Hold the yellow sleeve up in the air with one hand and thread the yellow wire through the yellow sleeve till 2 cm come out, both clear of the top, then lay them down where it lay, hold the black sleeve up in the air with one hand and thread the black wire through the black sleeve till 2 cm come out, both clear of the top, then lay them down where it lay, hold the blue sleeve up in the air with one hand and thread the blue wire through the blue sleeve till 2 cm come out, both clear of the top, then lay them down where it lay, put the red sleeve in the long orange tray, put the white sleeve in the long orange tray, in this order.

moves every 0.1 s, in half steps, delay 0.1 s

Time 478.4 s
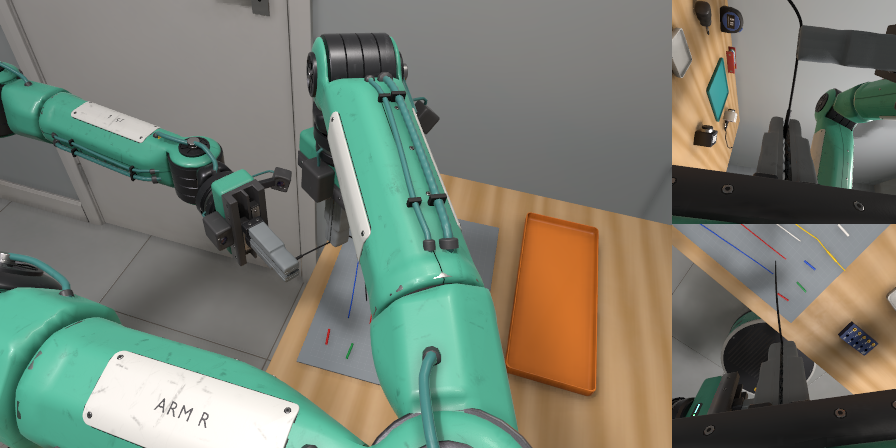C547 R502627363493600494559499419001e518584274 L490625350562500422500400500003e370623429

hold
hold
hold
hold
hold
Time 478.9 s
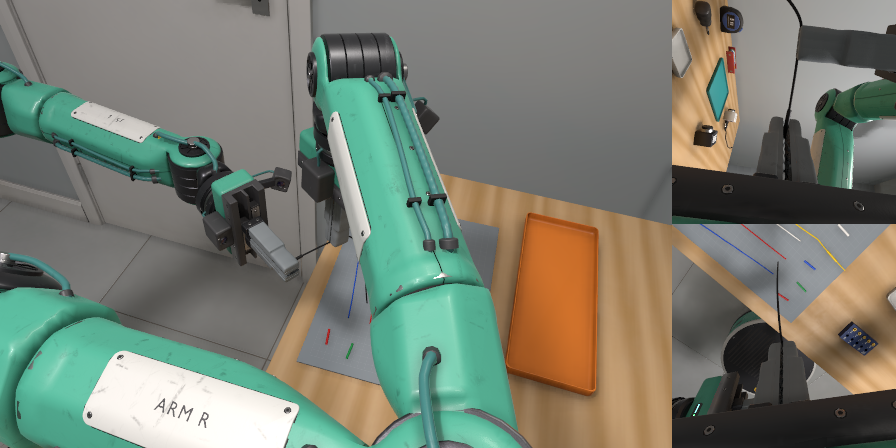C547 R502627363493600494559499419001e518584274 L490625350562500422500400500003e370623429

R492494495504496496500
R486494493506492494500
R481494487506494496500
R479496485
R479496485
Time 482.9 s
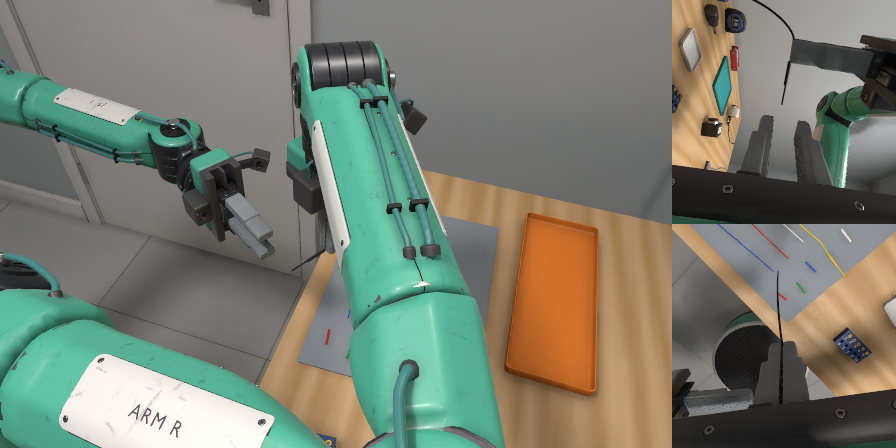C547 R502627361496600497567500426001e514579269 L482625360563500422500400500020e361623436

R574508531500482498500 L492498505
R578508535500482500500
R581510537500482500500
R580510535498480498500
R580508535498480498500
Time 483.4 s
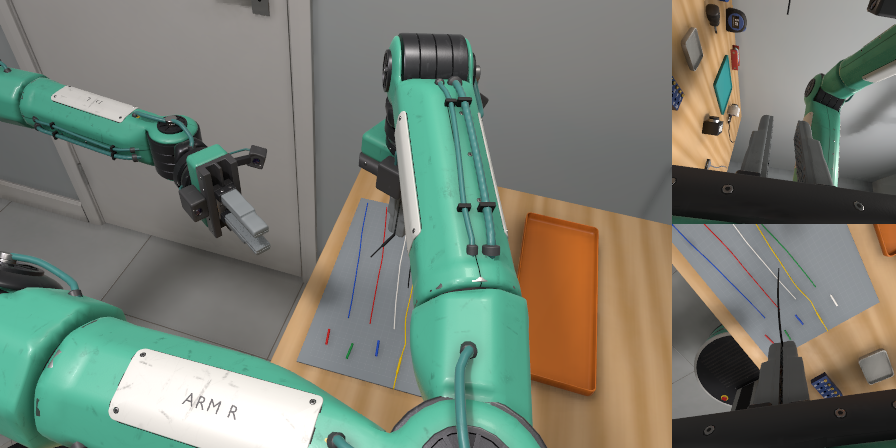C547 R524630370496600497579501438001e521591280 L481625361563500422500400500020e359623437

R581508537500480498500e521594575
R580510535500480498500e512574569
R578512531500480498500e510542563
R569526512500478498500e504512526
R555540486500476498500e499490490
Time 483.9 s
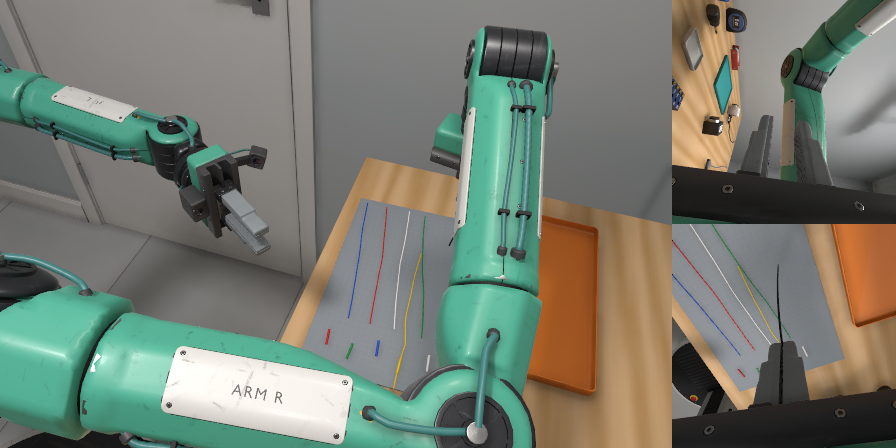C547 R546634380497600495589501454001e526611297 L481625361563500422500400500020e359623437

R525550456500478498500
R496554436500484498500
R479554429500488498500
R478556435500492498500
R480558443500496500500
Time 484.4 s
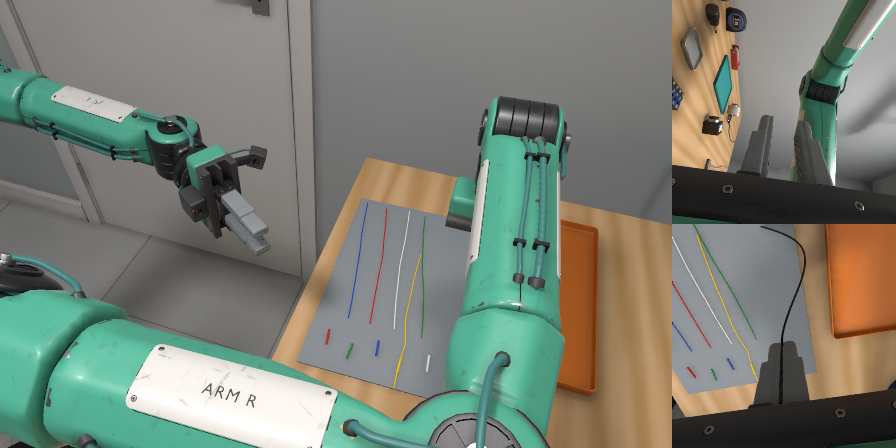C547 R549649366499600494595500470001e522596282 L481625361562500422500400500020e359623437

R483558449
R485556455502498500500
R487552461
R490548469504500500500
R491546479 L498498500
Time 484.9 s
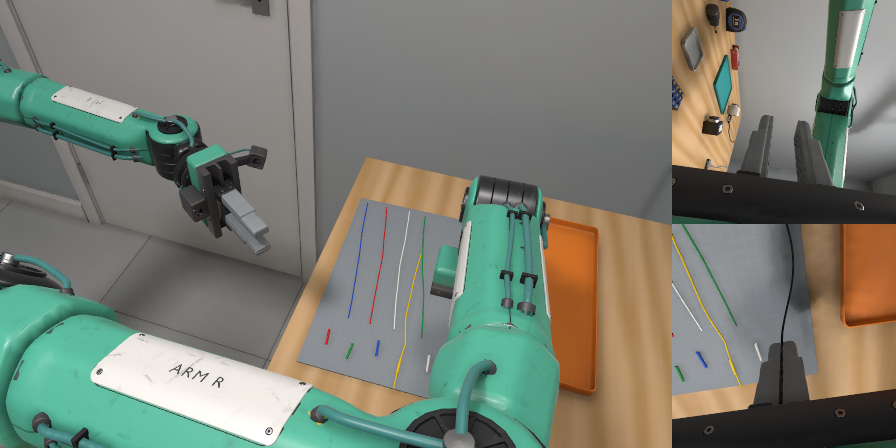C547 R546665354499600495596500472001e517581273 L481625361562500422500400500020e359623437

R493542484504500498500
R495536490506500498500
R495526492
R495520492504500498500
R498516494
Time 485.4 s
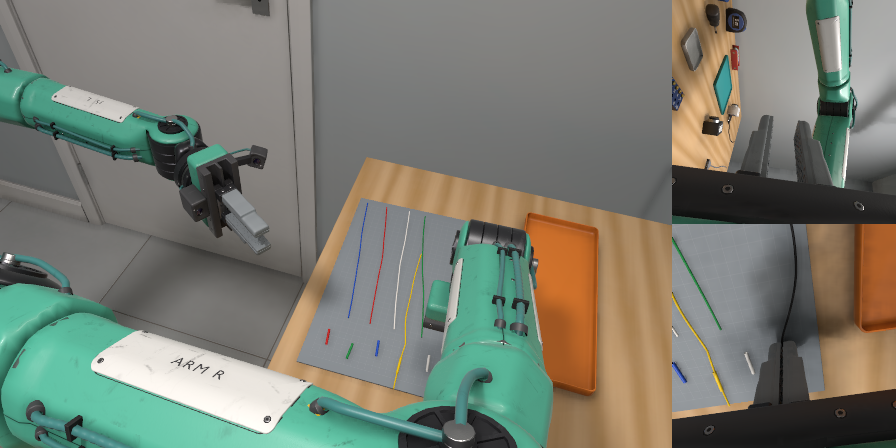C547 R545676351499600499596500471001e516580272 L481625361562500422500400500020e359623437

R498508496502500500511
hold
R498498500
R498498500
hold
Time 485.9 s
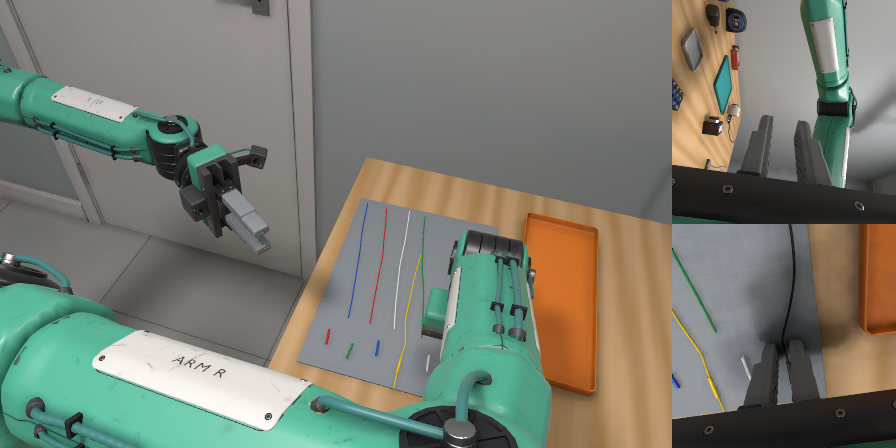C547 R544678350500600500596500471011e516579272 L481625361562500422500400500020e359623437

hold
R498486498
R494470498
R482452505500498498500
R465442512500496500500
R437446524500492500500
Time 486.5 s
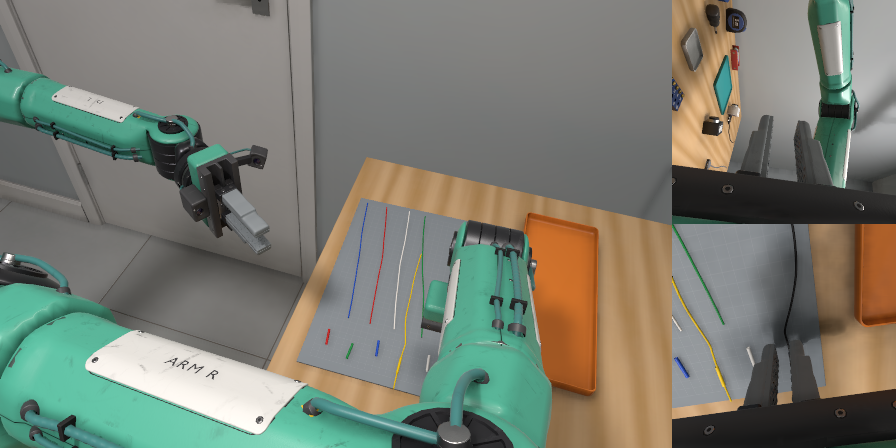C547 R543672351500600500596500472011e515577271 L481625361562500422500400500020e359623437

R418460533500490500500
R412484536500490500500
R420506531500490500500
R441526522
R463538512500496502500
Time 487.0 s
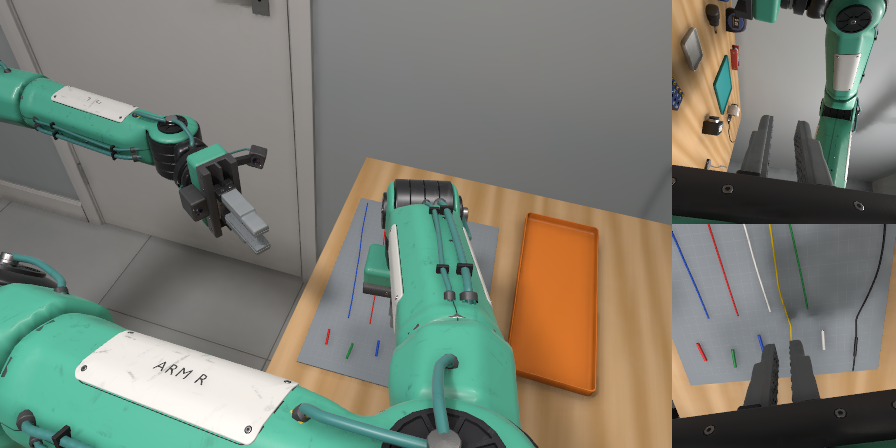C547 R523665359501600500598499480011e515578271 L481625361562500422500400500020e359623437

R480534505
R490520503
R494508500 L496498498
hold
hold
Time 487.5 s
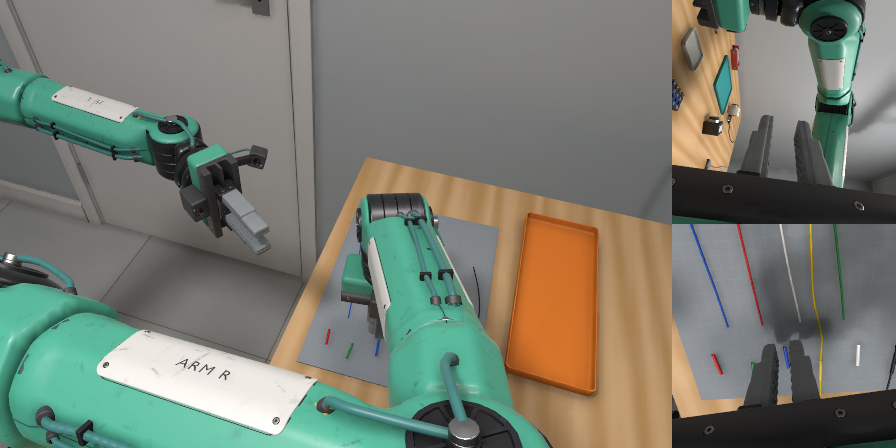C547 R518673361500600500598500482011e517582274 L481625361562500422500400500020e359623437

hold
R498504496500500498500
R495512492
R495518492
R498520494
R498516496
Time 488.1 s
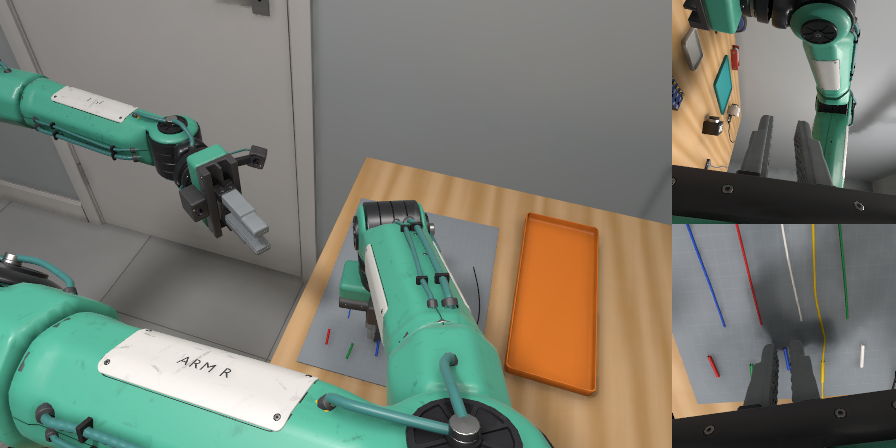C547 R518675360500600500598500482011e518582275 L481625361562500422500400500020e359623437

R498508498
hold
hold
R498498500500500500497
hold
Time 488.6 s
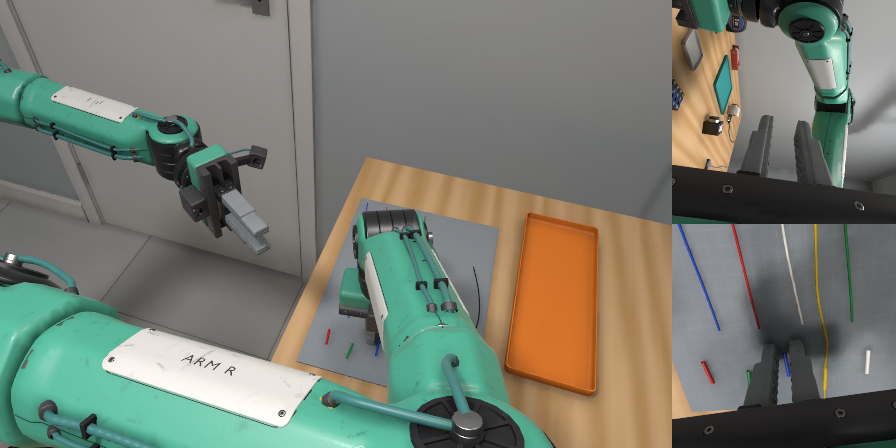C547 R518678359500600500598500482011e518583275 L481625361562500422500400500020e359623437

R498498498502500500497
R498498498
R498496498 L498498498
R498488498 L502498494
R498472498 L505498488
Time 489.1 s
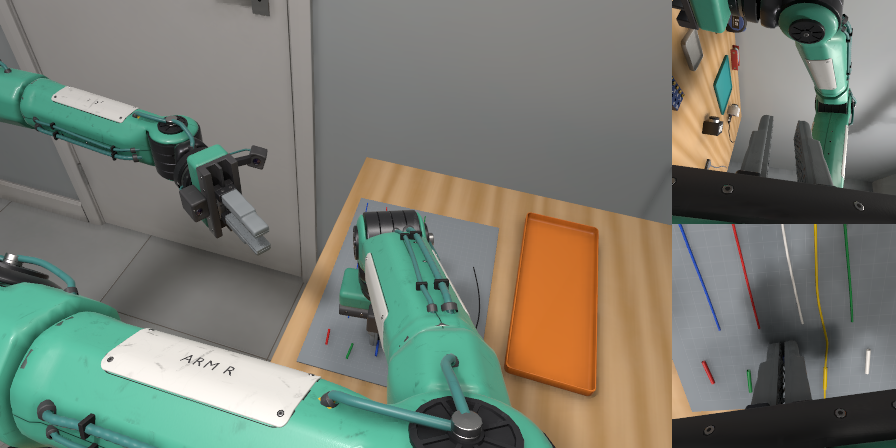C547 R518678359500600501598500482003e518582275 L481625361562500422500400500020e359623437

R496450498500502498507 L509498481
R492430499500504500500 L511498479
R484414497500510500500 L509498481
R474406496500520500500 L505498488
R464410494500528500500
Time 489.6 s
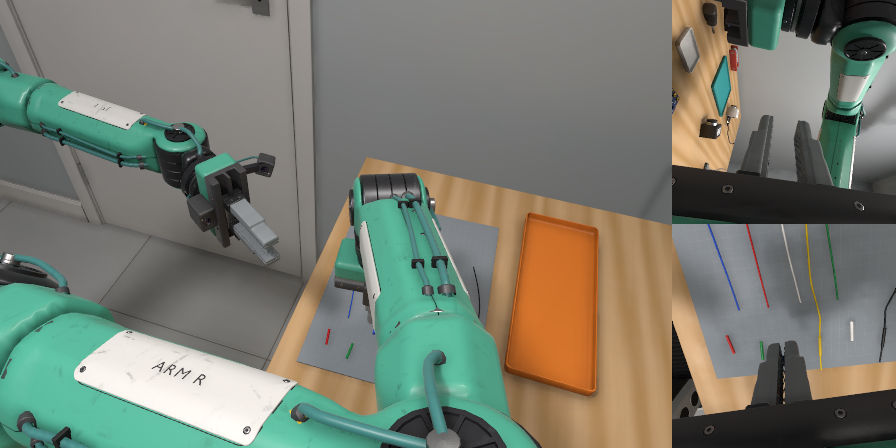C547 R516661359501600501597499476003e514576271 L484625357562500422500400500020e363623434

R457420493500532502500
R453432493500534502500
R453440493500536502500
R453444493500536500500
R453444493500534500500
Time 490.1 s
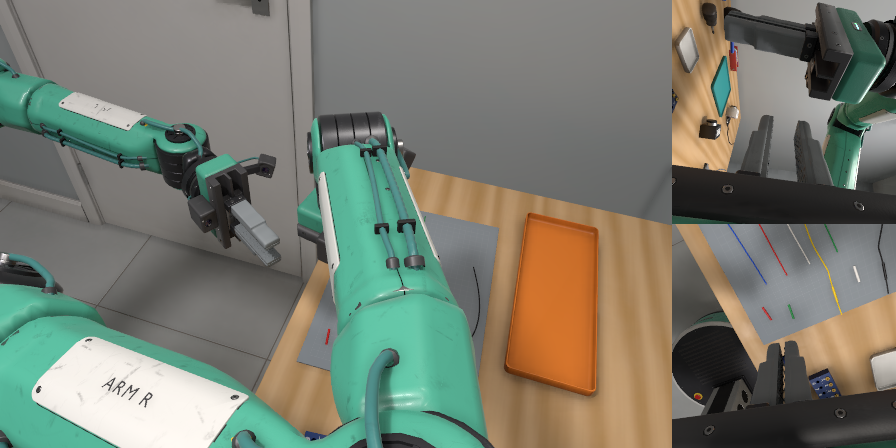C547 R504641357500600501585500447003e509569266 L485625357562500422500400500020e364623434

R457448493500532502500e494494494
R459452493500530502500
R466460494500524502500
R474468496500518500500
R482478497500514500500
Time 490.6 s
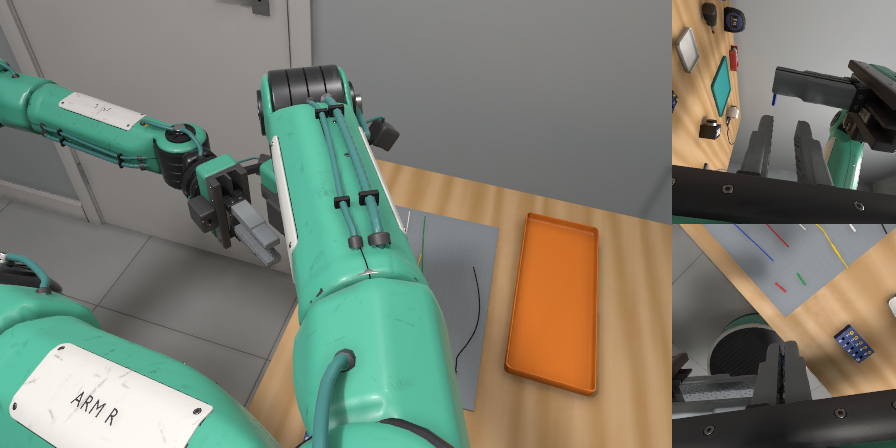C547 R494629356500600500567500426003e507566264 L484625357562500422500400500020e364623434

R488486497500508500500
R492492499500504500500
hold
hold
hold
L503498492500500500497
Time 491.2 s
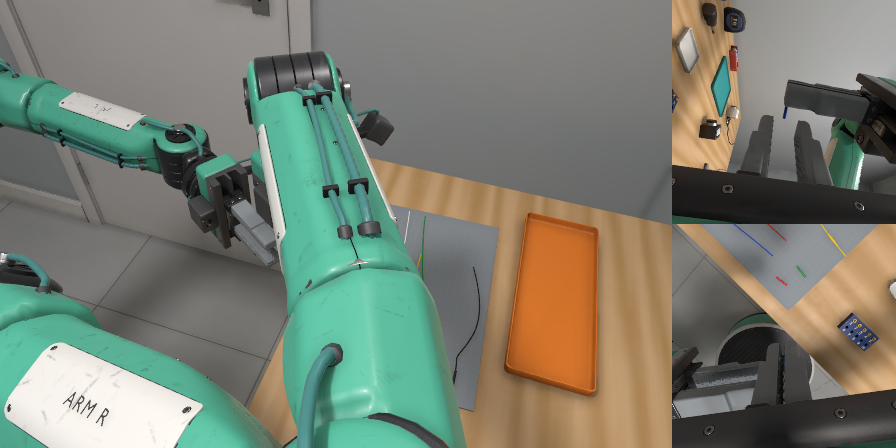C547 R492626356500600500563500422003e506565264 L485625357562500422500400500020e364623434

L511496483
L517496477500500500497
L518498475
L515498477
L511498483
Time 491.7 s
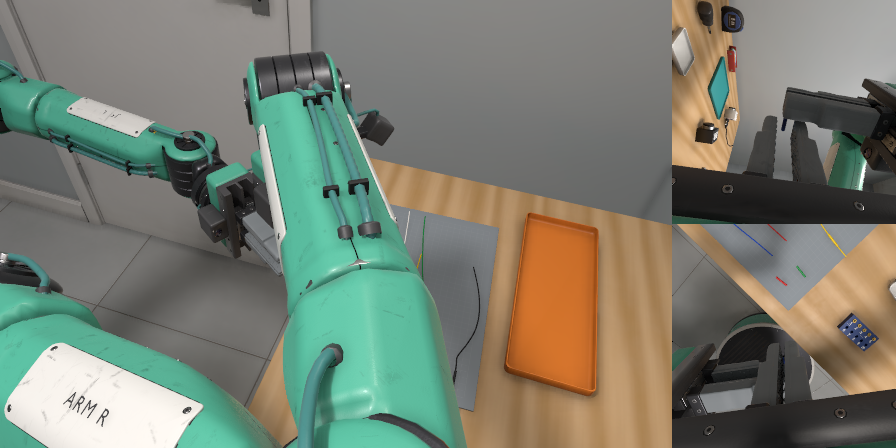C547 R492626356500600500563500422003e506565264 L489625352562500422501400500014e368623431

L505498488
L503498492
L500498496502500498497
L498498498502500498497
L498498498500500500500
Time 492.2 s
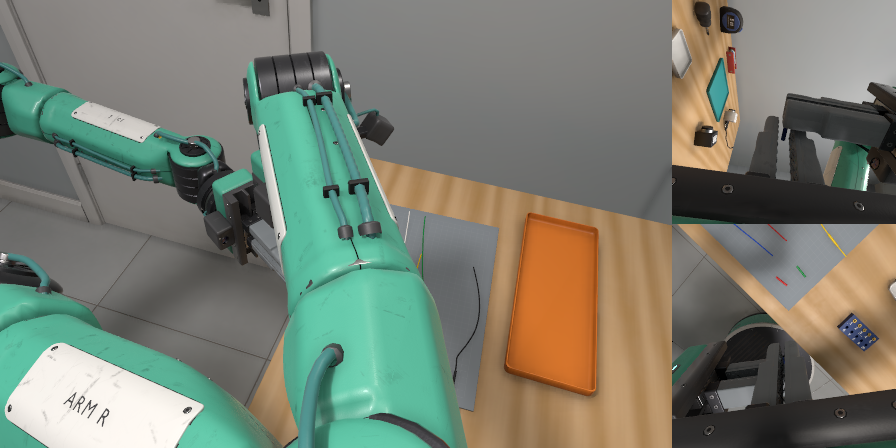C547 R492626356500600500563500422003e506565264 L491625350562500422500400500011e371623429

L498496498500500500497
hold
L496498498500500500497
hold
hold
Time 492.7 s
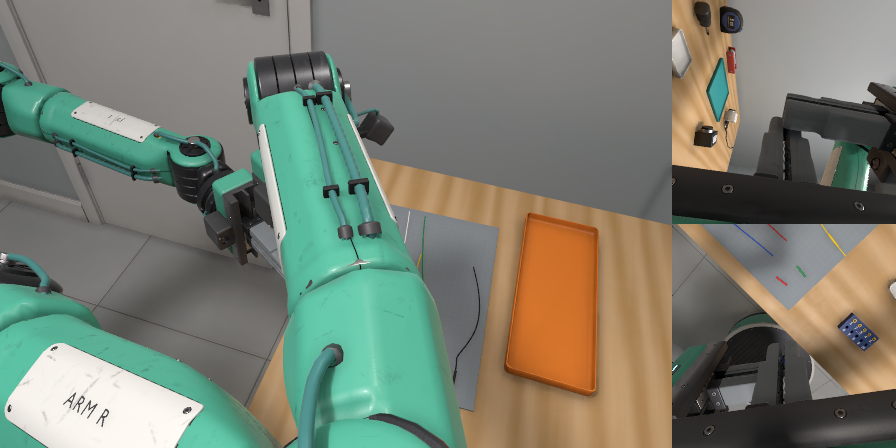C547 R492626356500600500563500422003e506565264 L491625350562500422500400500003e371623429

hold
R498498498500500500510
R498498498500500500509 L498498500500500500507
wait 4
R500498502
R506496506
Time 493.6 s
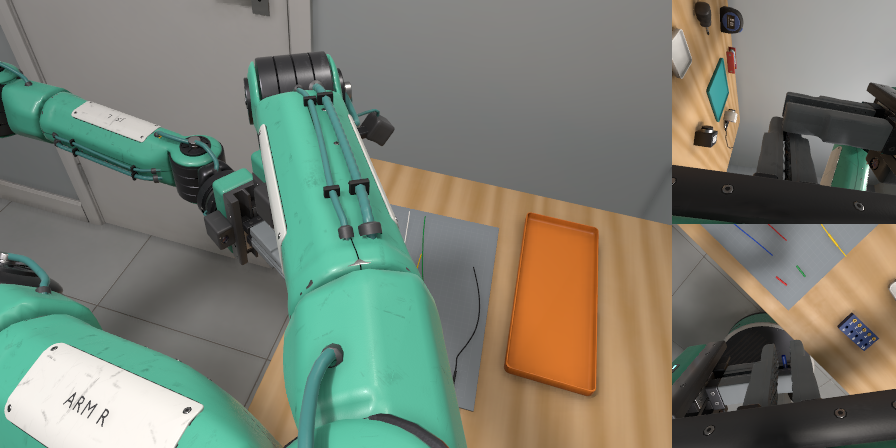C547 R492626355500600500563500422012e506565264 L491625350562500422500400500003e371623429

R515494511
R521494517
R517494515 L494498502
L489498509
L479496519
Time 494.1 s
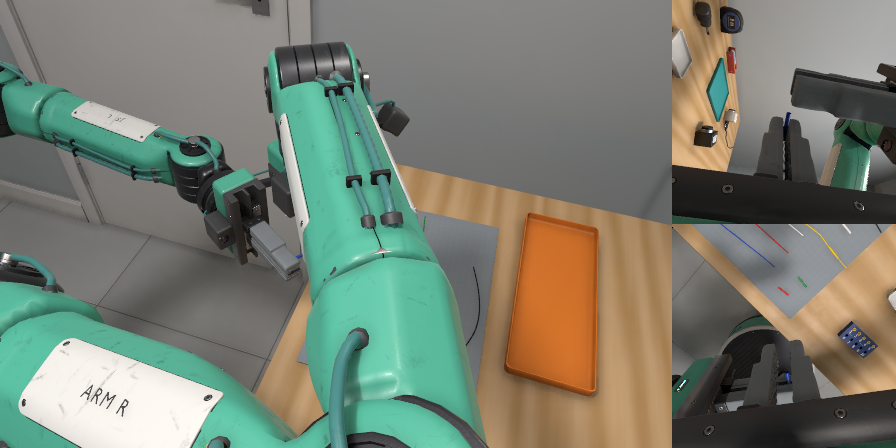C547 R497626359500600500563500422012e509566267 L491625350562500422500400500003e370623429

L468496534
L464498538
R498498500 L468500536
L476498528
L483498517
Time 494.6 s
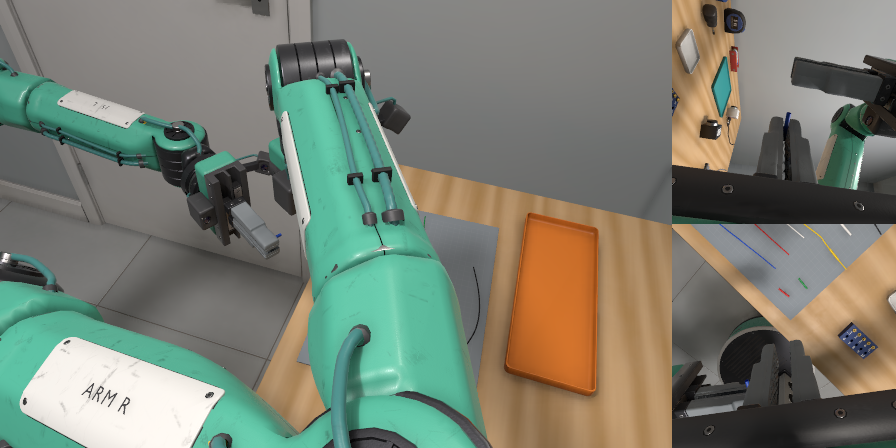C547 R497625359500600500563500422012e509566267 L483625359563500422500400500003e362623435

L489498509
hold
R500504502500496500500
R503516508500488500500
R507530514500478500500 L498498498
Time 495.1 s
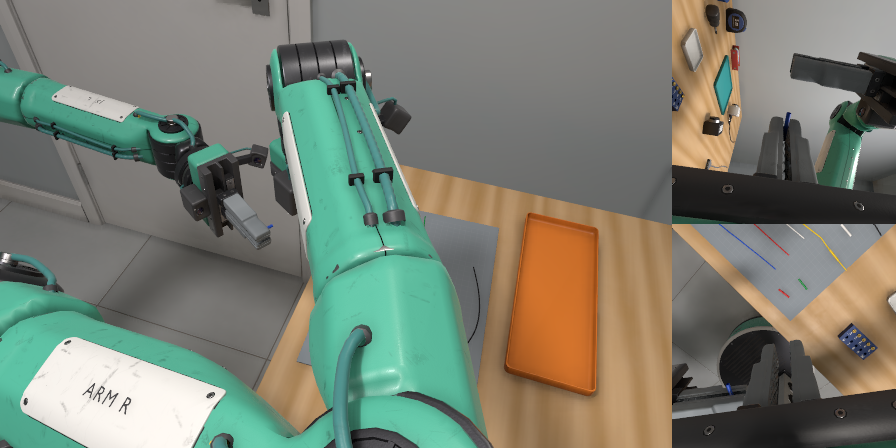C547 R497626359500600500564500423012e509567267 L481625361562500422500400500003e360623437

R511540519500472500500
R514548523500468500500
R514554527500464498500
R514558527500464498500
R516562529500464500500
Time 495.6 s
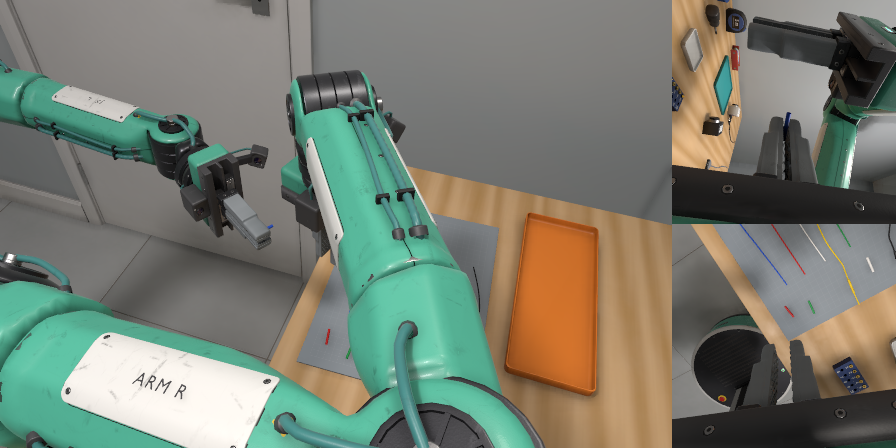C547 R501638365500600500582500443012e516576274 L481625361562500422500400500003e360623436

R516568533500464500500
R516576535502466498500
R516580537502468498500
R514578535500474500500
R510570531500480500500
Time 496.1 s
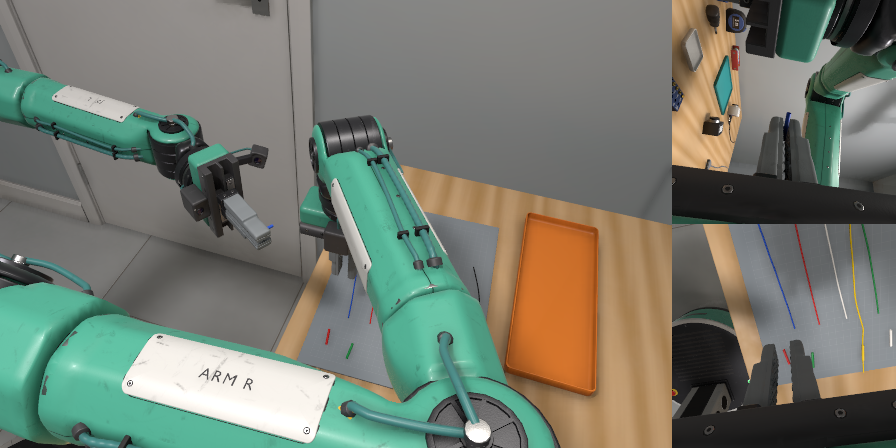C547 R506658375500600500596500473012e523595284 L481625361562500422500400500003e360623437

R508556524500486498500
R503540516500490498500
R501526510
R500514506502498498500
hold
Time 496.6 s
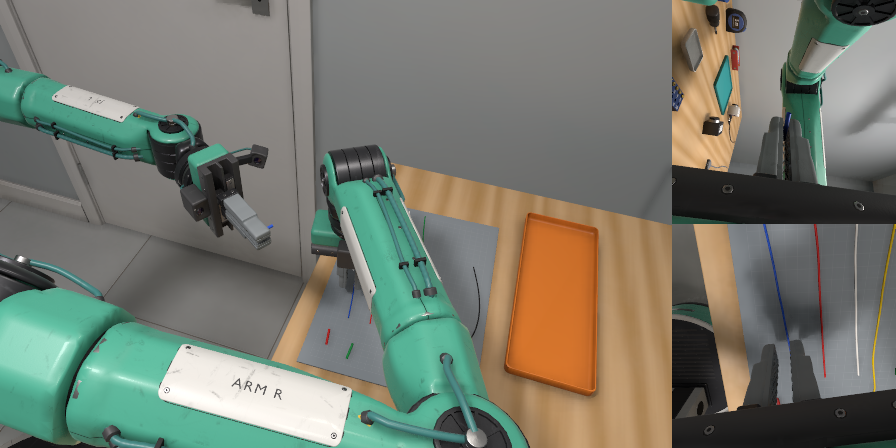C547 R508673381500600500599500485012e524612290 L481625361562500422500400500003e360623437

hold
R498496498500500500500
hold
R500500500
R500504504
R500506506
